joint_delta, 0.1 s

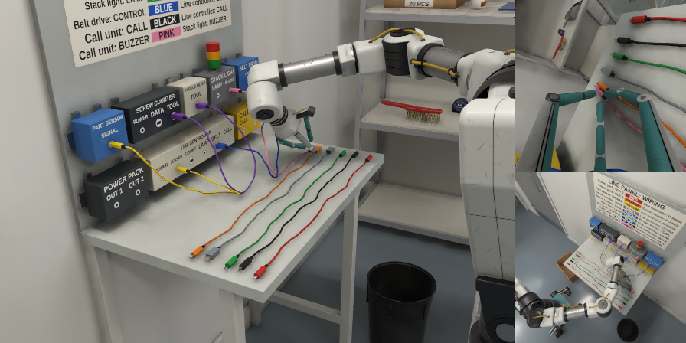R joints 100 41 -104 73 -128 105 120, 658 -470 33, 0 -77 -64, 0 64 -77, 18, tips 0 -16 200, 13 7 200, -13 8 199. Torso joints 245. Base. Camera -56 759 584, 54 -73 -41, -81 -58 -4

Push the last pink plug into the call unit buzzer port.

R498501500502499497502501t500501500i500500500m500500500 B500500500
